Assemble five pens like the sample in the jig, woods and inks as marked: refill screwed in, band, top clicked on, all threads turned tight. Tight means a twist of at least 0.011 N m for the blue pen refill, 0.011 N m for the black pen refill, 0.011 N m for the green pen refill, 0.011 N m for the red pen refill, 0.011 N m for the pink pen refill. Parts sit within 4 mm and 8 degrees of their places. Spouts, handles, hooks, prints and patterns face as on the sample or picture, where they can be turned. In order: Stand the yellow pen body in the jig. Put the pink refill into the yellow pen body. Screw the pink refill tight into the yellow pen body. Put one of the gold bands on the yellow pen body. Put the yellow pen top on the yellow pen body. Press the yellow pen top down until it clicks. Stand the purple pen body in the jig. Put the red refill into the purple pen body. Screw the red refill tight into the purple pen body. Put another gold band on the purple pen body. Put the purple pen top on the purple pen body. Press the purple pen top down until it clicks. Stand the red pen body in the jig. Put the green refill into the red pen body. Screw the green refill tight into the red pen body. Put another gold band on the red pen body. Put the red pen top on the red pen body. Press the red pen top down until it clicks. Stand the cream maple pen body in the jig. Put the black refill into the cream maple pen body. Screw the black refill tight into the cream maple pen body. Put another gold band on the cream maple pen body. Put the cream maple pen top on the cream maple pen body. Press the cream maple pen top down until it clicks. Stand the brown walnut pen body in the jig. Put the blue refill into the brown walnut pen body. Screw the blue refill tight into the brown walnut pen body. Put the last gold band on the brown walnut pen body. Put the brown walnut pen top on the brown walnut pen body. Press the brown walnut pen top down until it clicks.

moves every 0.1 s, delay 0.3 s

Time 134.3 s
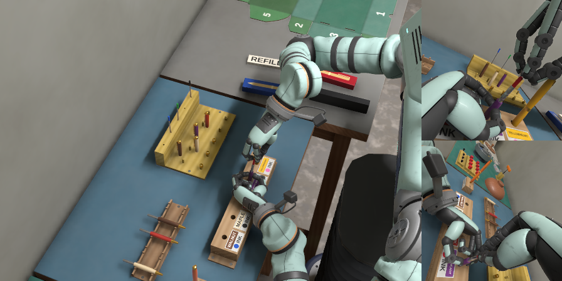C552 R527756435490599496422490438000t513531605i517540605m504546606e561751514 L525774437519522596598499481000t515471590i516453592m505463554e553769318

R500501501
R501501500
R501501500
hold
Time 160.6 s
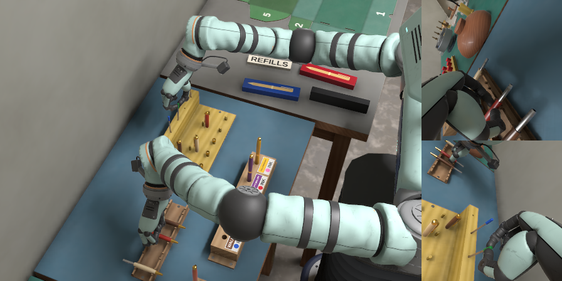C552 R480762478500600500422500438000t515530590i517544592m505537556e560747516 L472784400521598497537495593000t515471590i515453591m505463555e518711371

R502463498 L508464502504514503500
R507460490 L513471504506523505500
R512461480e491481494 L516481505507529507500e504492462
R519471466 L517486506508532507500
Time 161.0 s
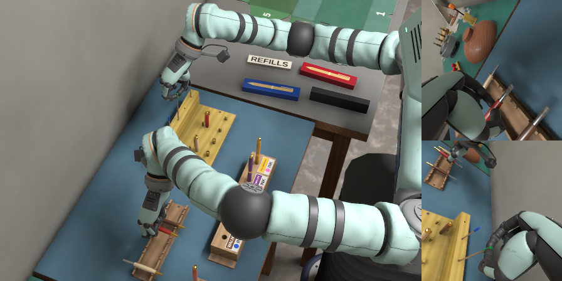C552 R480751478500600500422500438000t515530590i517543592m505537555e558741517 L473774401519598497545494589000t515471590i515453591m505462554e519704368

R525483454500500499500 L517489506508533507500
R527488450 L517490505508533507500
R528490450t501504498m500501499 L517490506509533507500
R528490450500499499500 L517490506510533507500
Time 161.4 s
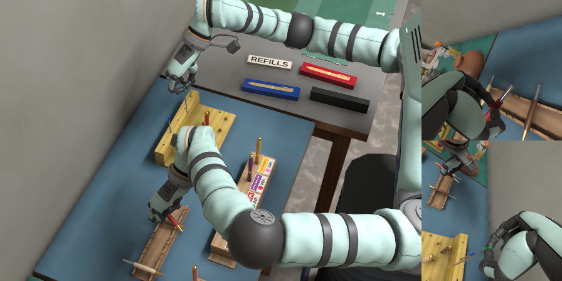C552 R486737467500600500422500438000t515530590i517543591m505537555e556733515 L479766403508600502580493560000t515471590i515453591m505462554e521698352

R529490452e490490481 L518490506511532507500
R532491456500500499500e491490482 L520491507514531507500
R533493464e494491487 L523493508519528506500
R530496476 L525495509525522502500
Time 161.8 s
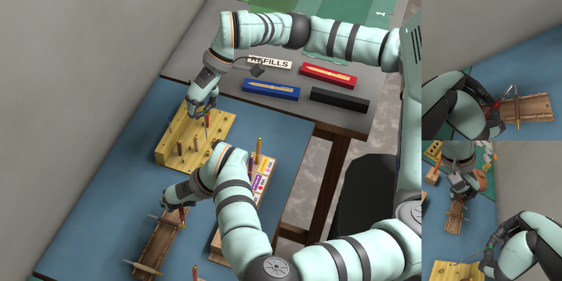C552 R498733445501600501422502438000t515530590i517543592m505538554e552729511 L486762407500599514599498512000t515471590i515453591m505462554e526701334

R525498488 L527496511530515499500
R514499497 L527500511533507495500
L526503511534501490500
R501498501 L526505511534497488500
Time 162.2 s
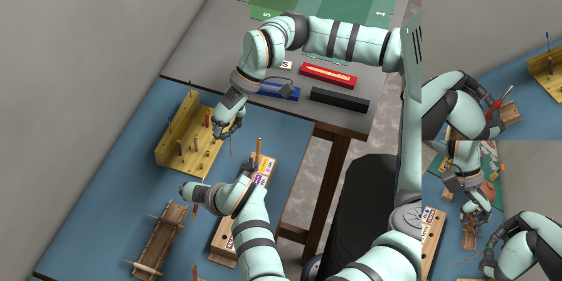C552 R512731430501600502422502438000t515531590i517543592m505538554e550724505 L496759411503590544597509476000t515471590i515453591m505462554e535707317

L526506512534496487500
L527506512534497487500
L526506512533496488500
L520509509525496491500e535582506
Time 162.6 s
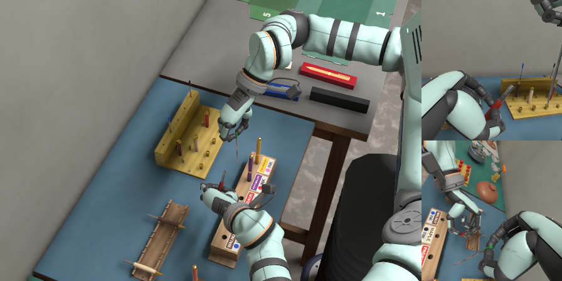C552 R514732430502600501422502438000t515531590i517543592m505538554e550724506 L508759418512557581597509479000t515471590i515453591m505462554e543721307

L514511507516497493500
R501499501 L507508505509498496500
hold
L501500501
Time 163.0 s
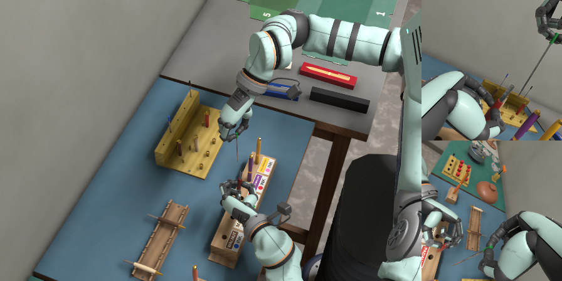C552 R514732430502600501422502438000t515531590i517543592m505538554e550724506 L518761422514518597599502486000t515471590i515453591m505462554e555754306

hold
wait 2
L502499502
R502498502
hold
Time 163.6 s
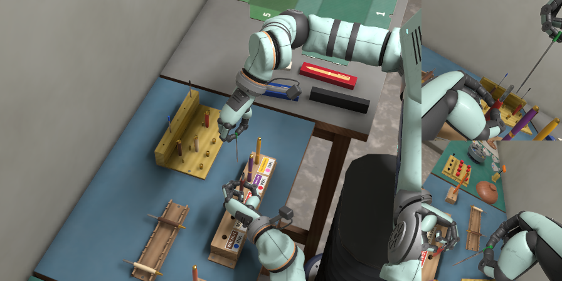C552 R514732430502600501422502438000t515531590i517543592m505538554e550724506 L519763423513512598599500487000t515471590i515453591m505462554e560763308

hold
hold
L501501501497500499500
L501504501494500498500
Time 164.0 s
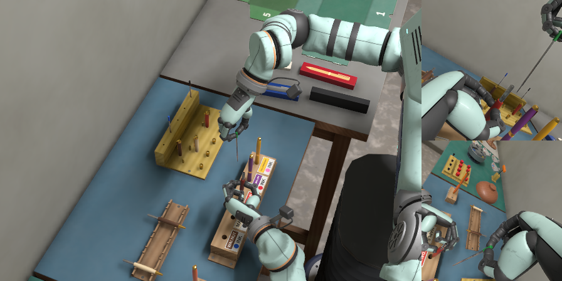C552 R514731430502600501422502438000t515531590i517543592m505538554e550724506 L519763424513512598599500487000t515471590i515453591m505462554e560763308

L501504500495500499500
L501504500
L501504501
L501503501
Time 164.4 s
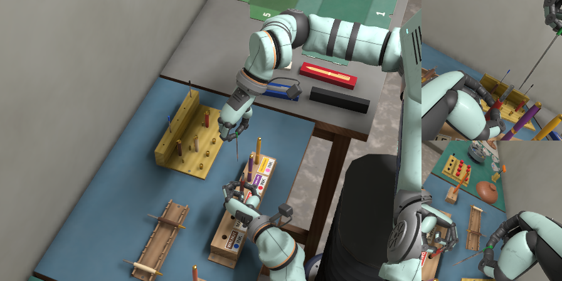C552 R514731430502600501422502438000t515531590i517543592m505538554e550724506 L519765424513517598599498487000t515471590i515453591m505462554e558761308

L501501500
hold
hold
hold
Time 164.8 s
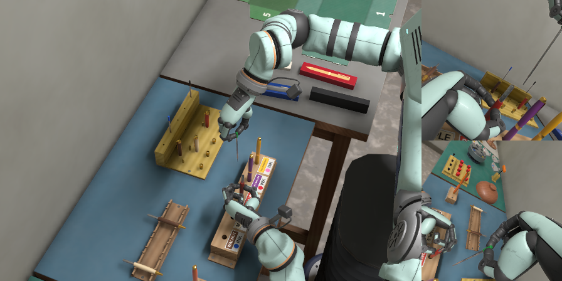C552 R514731430502600501422502438000t515531590i517543592m505538554e550724506 L519767424513518597599498487000t515471590i515453591m505462554e558761308

L503501501
L503504502
L501503502
L498501502
L498500500
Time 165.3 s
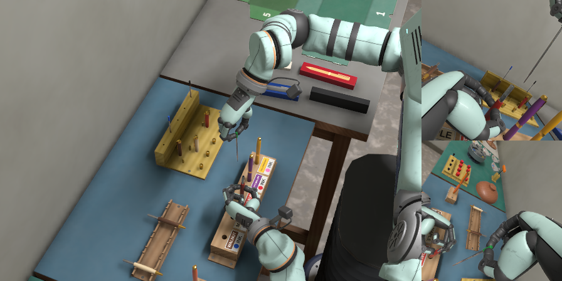C552 R514731430502600501422502438000t515531590i517543592m505538554e550724506 L519768424513518597599498487000t515471590i515453591m505462554e559761308

L500499498
L502499497
L504499498
L503499501
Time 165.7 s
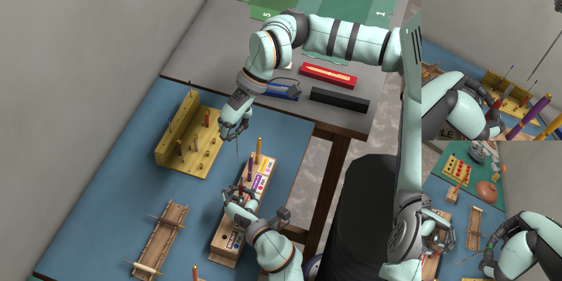C552 R514731430502600501422502438000t515531590i517543592m505538554e550724506 L519769424513518597599498487000t515471590i515453591m505462554e559763309

L501499504
L501500503
L501501501
L501502500
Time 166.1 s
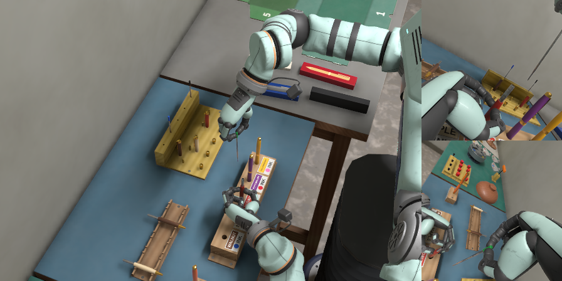C552 R514731430502600501422502438000t515531590i517543592m505538554e550724506 L519769423513518597599498487000t515471590i515453591m505462554e560762308

L501503500
hold
hold
hold
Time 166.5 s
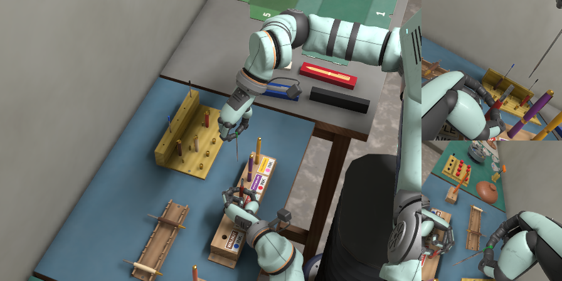C552 R514731430502600501422502438000t515531590i517543592m505538554e550724506 L519770424513518597599498487000t515471590i515453591m505462554e560763309

L500500500500500501500
L499502499501500502500
L501502499
Rt502504499 L504501499
L505501502
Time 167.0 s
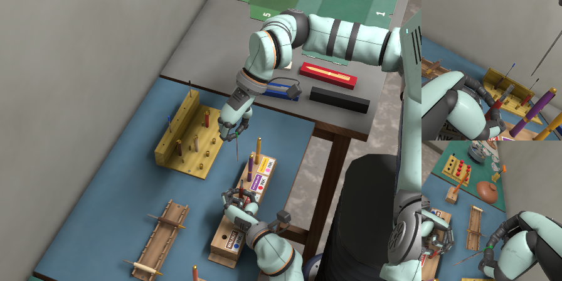C552 R514731430502600501422502438000t515531590i517543592m505538554e550724506 L519771423513518598599499487000t515471590i515453591m505462554e560764309

R502499500 L504500505
R504500495499500502500 L501499504
R507502490498500503500 L498499502
R509503487497500504500 L497500500
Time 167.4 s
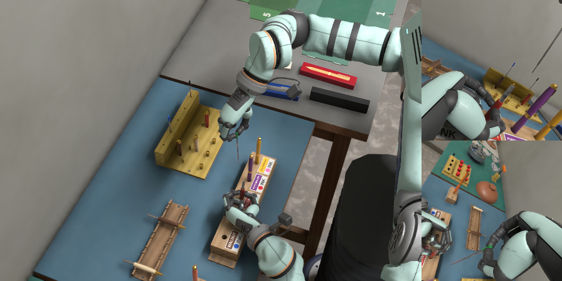C552 R514731430502600501422502438000t516531590i517544592m505538554e550724506 L520773423513517598599500487000t515471590i515453591m505462554e562766309

R509504487497500504500 L499500497
R508506489497500502500 L502499497
R506507492498500501500 L504500498
R504505497 L503501501497500500500
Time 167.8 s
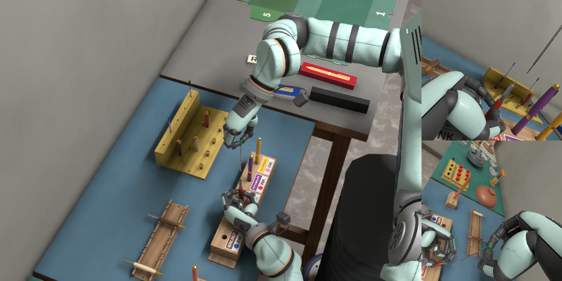C552 R516733425497600498422496438000t516531590i517544592m505538554e549725505 L518773424513517598599500487000t515471590i515453591m505462554e562766310

L501501503494500501500
hold
L501499501
R502498500 L501499501499500500500
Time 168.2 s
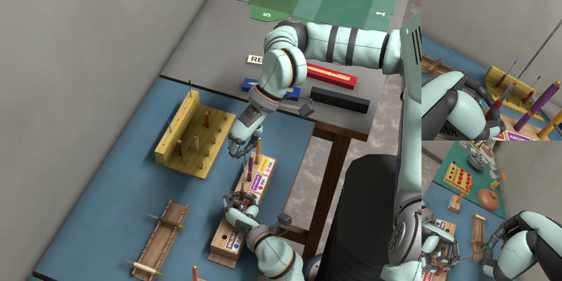C552 R518736422496600496422494438000t516531590i517544592m505538554e549728503 L519774423513520597599499487000t515471590i515453591m505462554e562766309

hold
hold
hold
hold
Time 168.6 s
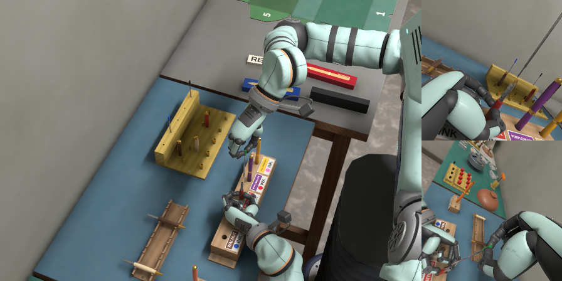C552 R518736422496600496422494438000t516531590i517544592m505538554e549728503 L519774424513523596599499487000t515471590i515453591m505462554e560764309

R501499501
R500499501
hold
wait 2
R501502502
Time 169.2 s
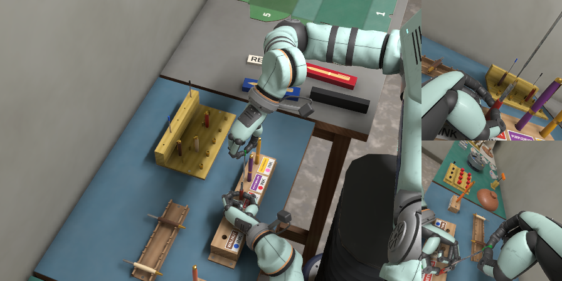C552 R518736422496600496422494438000t516531590i517544592m505538554e549729503 L519774424513523596599499487000t515471590i515453591m505462554e560764309

R500505504
R500506503
R501506502e502511499
R501506501 Le498497500
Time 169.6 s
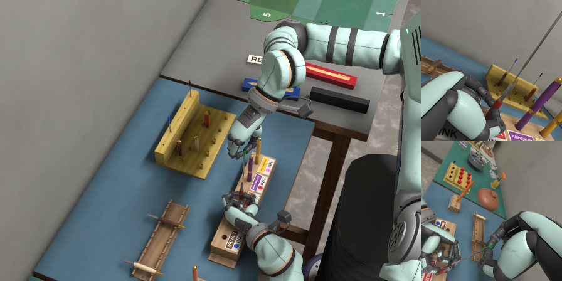C552 R518737423496600496422494438000t516531590i517544592m505538554e549729503 L519774423513523596599499487000t515471590i515453591m505462554e560764309

R502506500
R502504501
hold
R501498501
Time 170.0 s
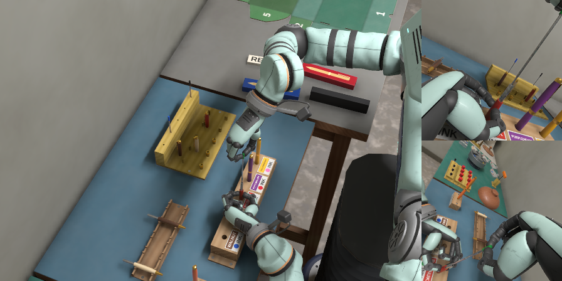C552 R517740423496600496422494438000t516531590i517544592m505538554e550733503 L519774424513523596599499487000t515471590i515453591m505462554e560763309

hold
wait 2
R501509501t500503498
R501519501
R501524501499500501500
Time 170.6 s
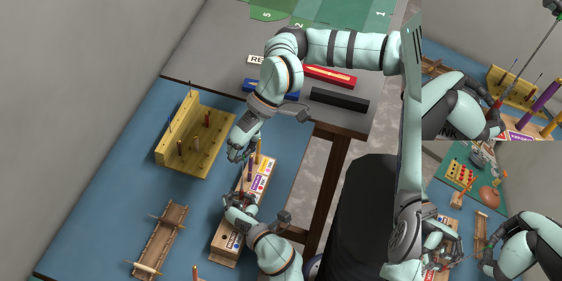C552 R517741423496600496422494438000t516531590i517544592m505538554e550734504 L519774423513523596599499487000t515471590i515453591m505462554e559763309

R502526500
R502525500500500500500
R502523500e507522498
R502517500
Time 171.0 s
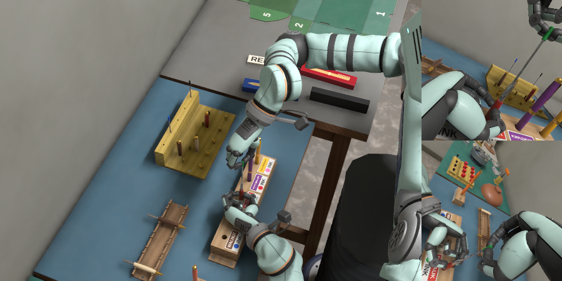C552 R517749423495600495422493438000t516531590i517544592m505538554e552740504 L519774424513523596599499487000t515471590i515453591m505462554e559763309

R501511500
R501507501
R502506501
R503503501 L502499501
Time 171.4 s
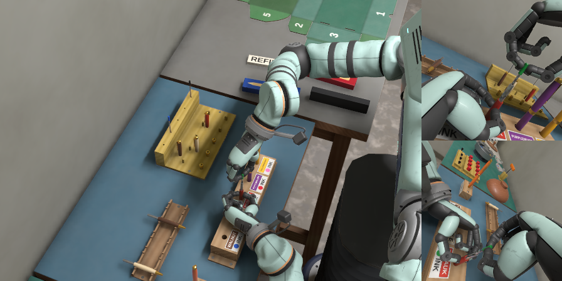C552 R518759423496600495422493438000t516531590i517544592m505538554e555749504 L519774424513523596599499487000t515471590i515453591m505462554e559763309

R505500501 L503499501
R506499501 L504498501
R505499501 L504498501
R503499501
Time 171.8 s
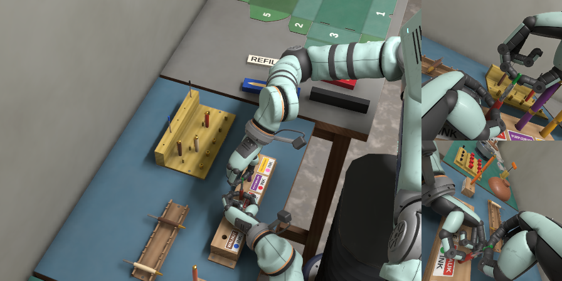C552 R518762423495600495422493438000t516531589i517543591m505538554e556751504 L519774424513523596599499487000t515471590i515453591m505462554e559763309

Lt501497499i501504498
hold
hold
Rt500502500i500498499
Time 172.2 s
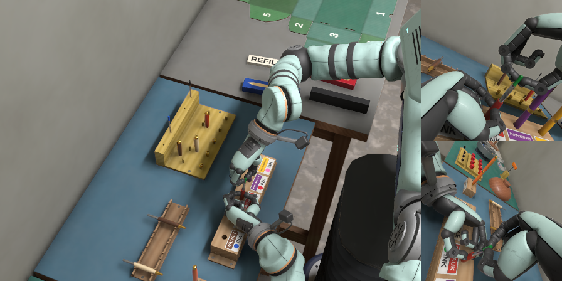C552 R519762423495600495422493438000t516531589i517544591m505538554e556751505 L520774424513523596599499487000t515470590i516452592m505462554e560763309

Rt500501500i500499500
Rt500499500i500501500
Rt500498500i500502500
Rt500497500i500503500
Rt500497500i500503500
Rt500497500i500504500
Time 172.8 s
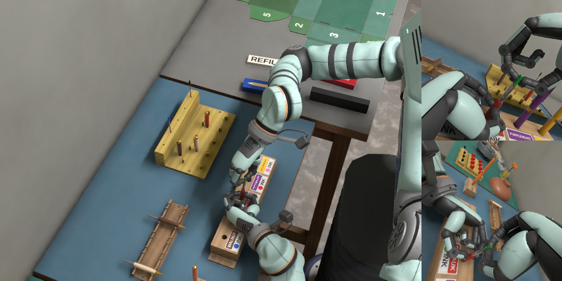C552 R519762423495600495422494438000t515530590i516545592m505538554e556751505 L520774424513523596599499487000t515470590i516452592m505462554e560763309

Rt500499500i499505500m500499504
Rm500499506
Rm500499506
R502498501501498499500t499500501i499501500m500500504
R501499501504494496500m500500503
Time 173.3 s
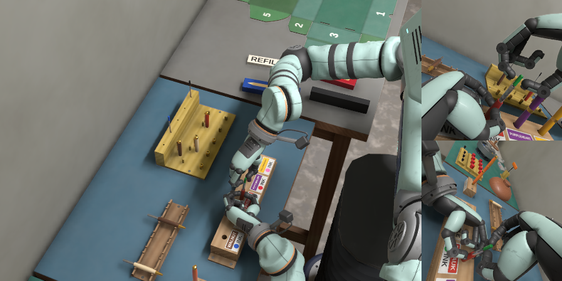C552 R519762423495600495422494438004t515527590i516549592m505537555e556751505 L520774424513523596599499487000t515470590i516452592m505462554e560763309

R498500502505486496500
R495501504503477498500
R494501502500468500500e502509496
R495499497499461500500e499508488
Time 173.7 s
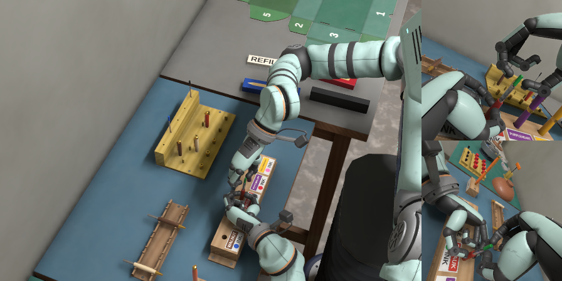C552 R519763423498600498425498434005t515527590i515552592m505536561e556750505 L520774424513523596599499487000t515470590i516452592m505462554e560763309

R498499490500459500500e493501480
R501498482500461501500e490495473
R504499481500471501500
R506499485500485501500
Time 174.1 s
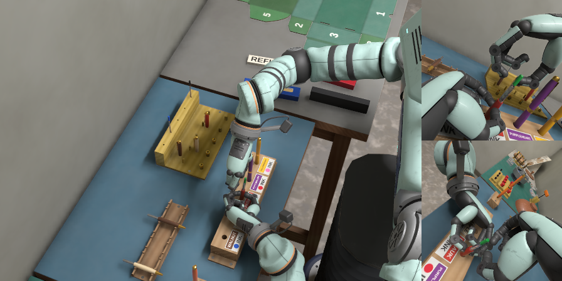C552 R517763423501600500462500407005t515527591i515552592m505536562e555751502 L520774424513523596599499487000t515470590i516452591m505462554e560763309

R509499492500494500500
R512499498500498500500
R510499502
R505499505
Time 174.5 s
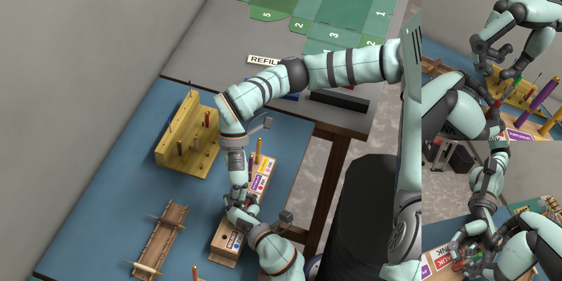C552 R517764415500600500505500400005t515527591i515552592m505536562e552749493 L520774424513523596599499487000t515470590i516452592m505462554e560763309

R502499507t503500500
R502499509t504500500
R502499509
R502499509t505498501
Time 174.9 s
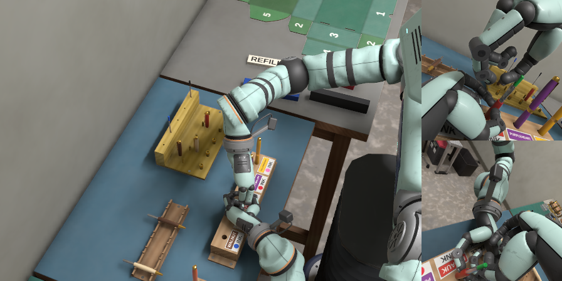C552 R520764415500600500507500400004t512527590i515552592m505536562e552750494 L520774424513523596599499487000t515470590i516453591m505462554e560763309

R499499507
R495499503t505497501
R495499496t504496501
R499498488
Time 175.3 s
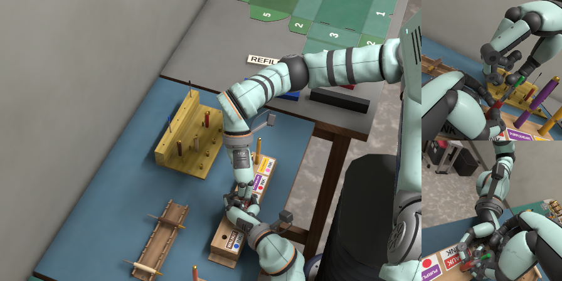C552 R520764418500600501507500400002t512529590i515552592m505536562e553750496 L520774424513523596599499487000t515470590i516453591m505462554e560763309

R504497488t500499501
R510497495t498501500
R510498502t497501500
R505499505
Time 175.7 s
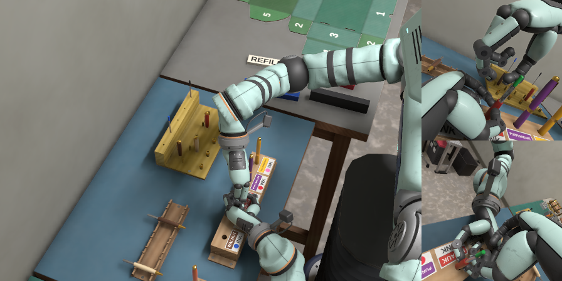C552 R518764416501600500507500400005t517526590i515552592m505536562e552749493 L520774424513523596599499487000t515470590i516453591m505462554e560763309

R503499506t501502500
R502499508t502501500
R501499509t503500500
R501499509
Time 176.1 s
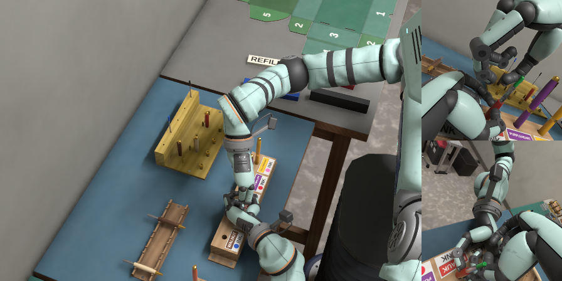C552 R520764416500600501507500400005t513527591i515552592m505536562e552749494 L520774424513523596599499487000t515471590i516453591m505462554e560763309

R499499507t504498501
R494499503t504497501
R493498501e499502493
R497498500t502497501e499503495
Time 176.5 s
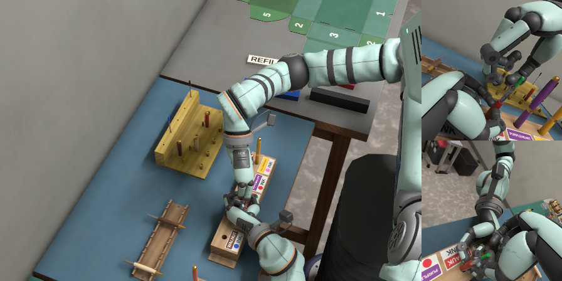C552 R520764418500600501506501400002t513530589i515552592m505536562e553749496 L520774424513523596599499487000t515471590i516453591m505462554e560763309

Rt499499500
Rt498500500
hold
hold
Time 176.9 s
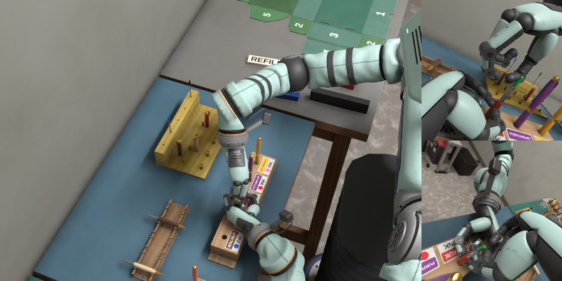C552 R517764419500600500506500400005t516527590i515552592m505536562e552750495 L520774424513523596599499487000t515470590i516453591m505462554e560764309

R503498493
R505497486
R508498490
R511499498
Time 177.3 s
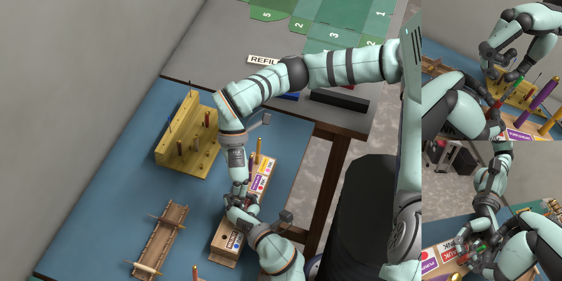C552 R517764419500600500506500400005t515527590i515552592m505536562e552750495 L520774424513523596599499487000t515470590i516453591m505462554e560764309

R508499504
R503499507
R502499508t503500500
R502499508
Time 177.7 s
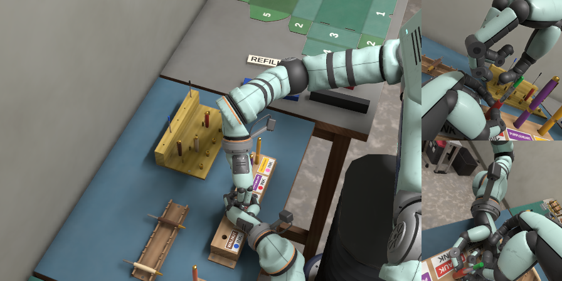C552 R520764415500600501506501400005t514527590i515552592m505536562e552750493 L520774424513523596599499487000t515470590i516453591m505462554e560764309

R501499509t503499501
R501499508t504498501
R498499504t504497501
R494499500
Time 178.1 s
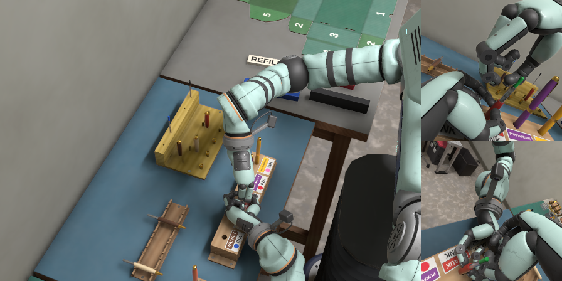C552 R520764417500600500507500400003t513529590i515552592m505536562e552750495 L520774424513523596599499487000t515470590i516453591m505462554e560764309

R496498493t503496502
R501497487t501498501
R507497490t498500500
R511498498
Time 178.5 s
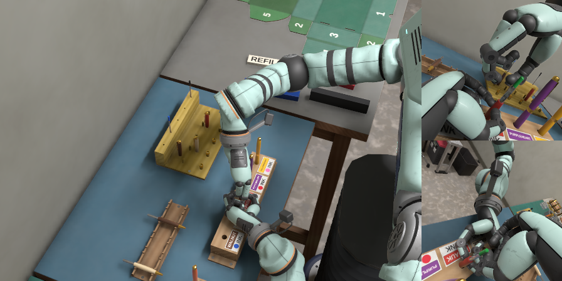C552 R518764419501600501506500400004t516528590i515552592m505536562e552750495 L520774424513523596599499487000t515470590i516453591m505462554e560764309

R508499504
R504499506
R502499508t502501500
R501499509t503500500
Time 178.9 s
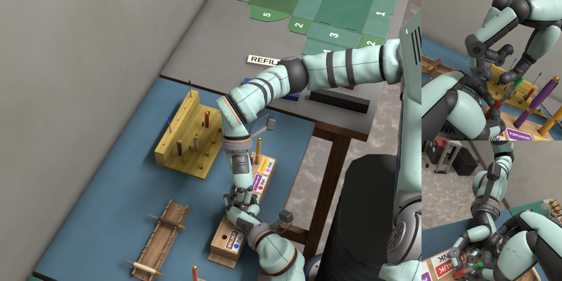C552 R520764415500600501506501400005t514526591i515552592m505536562e552749493 L520774424513523596599499487000t515470590i516453591m505462554e560764309

R501499509
R501499508
R498499504t504498501
R494498500t504496502
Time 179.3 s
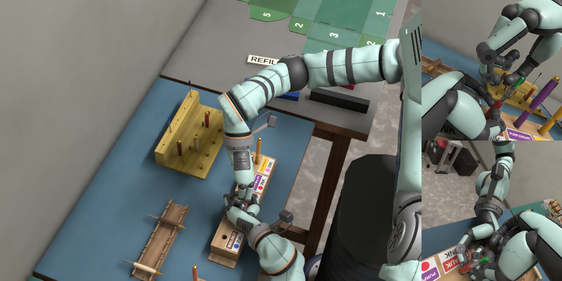C552 R520764417500600501507501400003t513529590i515552592m505536562e552750495 L520774424513523596599499487000t515470590i516453591m505462554e560764309

R496497493e498501488
R501497487
R507498490t499500500
R511498498t498501500
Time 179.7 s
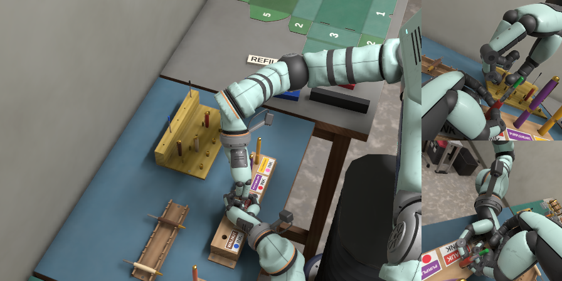C552 R518764419500600501506501400003t516528590i515552592m505536562e552749496 L520774424513523596599499487000t515470590i516453591m505462554e560764309

R508499504
R504499506t500501499
R502499508t502500500
R501499509t503499500
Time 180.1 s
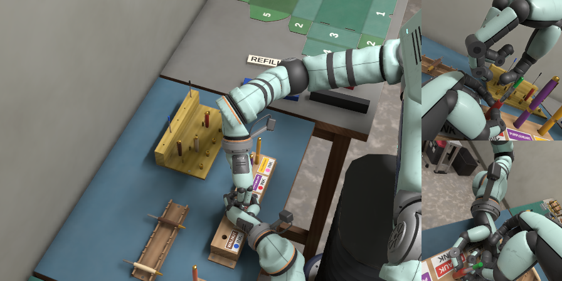C552 R520764415500600501506501400005t514526591i515552592m505536562e552750493 L520774424513523596599499487000t515470590i516453591m505462554e560764309

R501500509
R501500509t503496501
R496499506t503494502
R492498503t504493503
